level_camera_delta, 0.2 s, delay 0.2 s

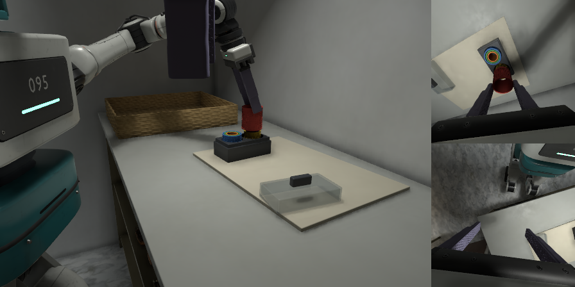R -15 10 263, 0 100 0, 2 0 100, 128. L 101 168 837, 34 94 7, -19 0 98, 57. Base. Camera 1094, 0 31 95, 100 1 0

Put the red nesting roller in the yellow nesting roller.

L502507501500500500495 B500500500
